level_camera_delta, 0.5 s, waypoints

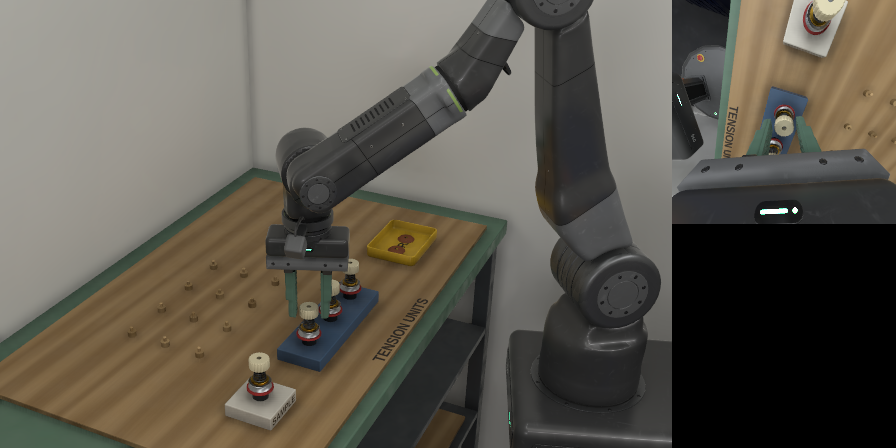R -36 691 1091, 0 100 0, -100 0 6, 34. Camera 780, 0 46 89, 100 0 0

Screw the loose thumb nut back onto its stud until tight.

R499466499500500500536
